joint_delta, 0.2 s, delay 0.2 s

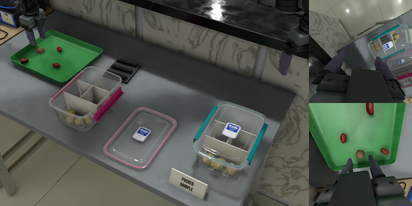R joints -47 26 -71 61 38 -16 15, -302 -228 870, 0 1 -100, 66 -75 0, 49. L joints 10 5 27 90 1 -101 -28, 446 458 1100, 0 0 -100, 0 -100 0, 94. Torso joints 756. Base. Camera 1132 -232 1778, -68 25 -69, 34 94 1

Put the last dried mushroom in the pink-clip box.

R510482504461488515510497 B500500500
